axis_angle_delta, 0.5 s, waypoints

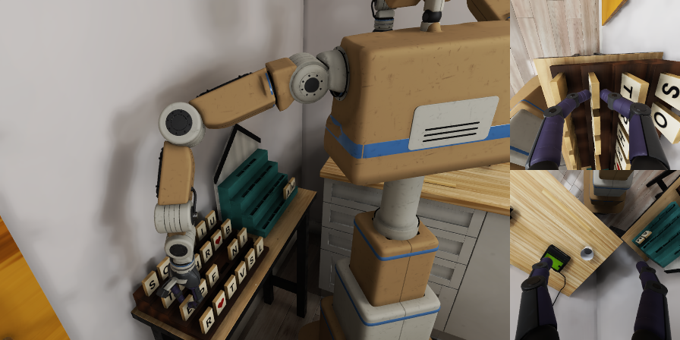R 397 -101 1304, 0 0 -100, 0 100 0, 126, tips 0 -74 146, 0 74 147. L -71 637 888, 8 11 -99, 61 78 14, 13, tips 0 15 146, 0 -14 146. Base. Camera -705 515 1646, 85 -12 -51, -18 -98 -6

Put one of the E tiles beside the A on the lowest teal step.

right position: 0.0 0.0 0.0; rotation: 1.00 -0.02 -0.02 0.1
left position: 0.0 0.0 0.8; rotation: 0.97 0.22 0.02 0.1; gripper: 0.0; thumb: 0.0 -0.9 -0.3; index: 0.0 1.4 -0.5
base: 0.0 0.0 0.0
